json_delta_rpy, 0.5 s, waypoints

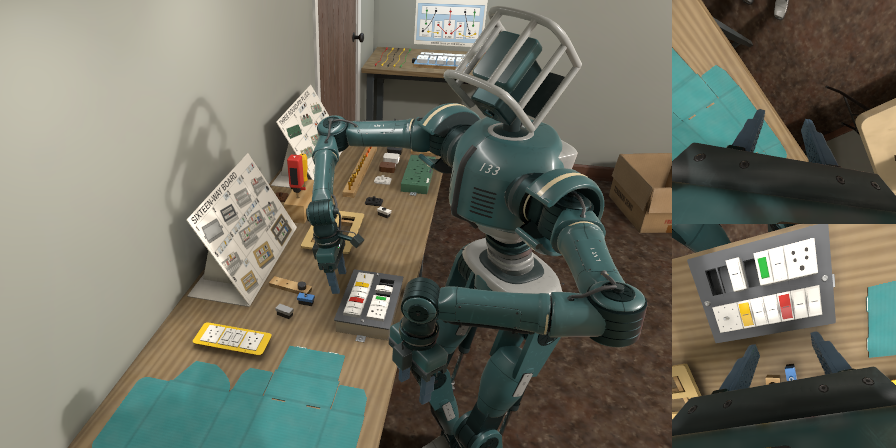R 397 -151 109, -17 9 -98, 57 82 -3, 73. L 444 333 211, -1 -1 -100, -16 99 -1, 53. Base. Camera 861 984 1047, -32 -79 -53, -92 38 -2

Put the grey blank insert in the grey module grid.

{"right": {"position": {"x": 55.1, "y": -13.8, "z": -2.2}, "rotation": {"roll": -1.9, "pitch": -4.3, "yaw": -37.7}}, "left": {"position": {"x": 0.0, "y": 0.0, "z": -0.3}, "grip": 0.47}}
